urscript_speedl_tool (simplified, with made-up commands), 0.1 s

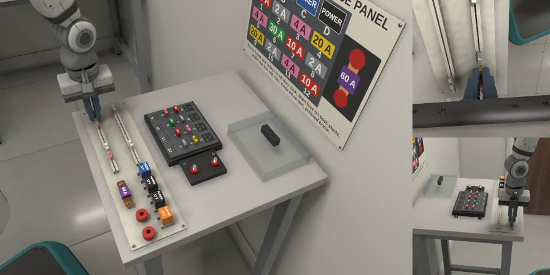R -243 598 627, 0 100 0, -90 0 -44, 4. Camera 626, 4 73 68, 100 -5 0

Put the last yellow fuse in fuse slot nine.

speedl(in_tool([0.030, -0.071, -0.111, 0.00, 0.00, 0.00]), a=5)
rq_move(254)
